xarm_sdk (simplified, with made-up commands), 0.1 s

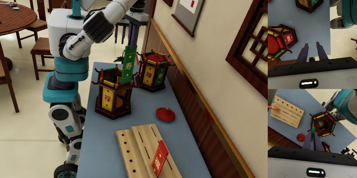R 333 -248 471, 0 -1 -100, -38 92 -1, 11. L 350 150 328, 0 0 -100, -99 13 0, 35. Base. Camera 98 -1100 834, 26 78 -57, 97 -22 15
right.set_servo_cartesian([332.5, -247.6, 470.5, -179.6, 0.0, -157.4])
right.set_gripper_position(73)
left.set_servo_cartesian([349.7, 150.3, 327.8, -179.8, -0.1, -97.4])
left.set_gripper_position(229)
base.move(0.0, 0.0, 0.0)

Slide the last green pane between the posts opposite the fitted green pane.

right.set_servo_cartesian([326.3, -241.5, 451.8, -180.0, -0.1, -158.1])
right.set_gripper_position(2)
left.set_servo_cartesian([350.1, 150.1, 327.7, -179.8, -0.1, -97.4])
base.move(0.1, 0.0, 0.0)
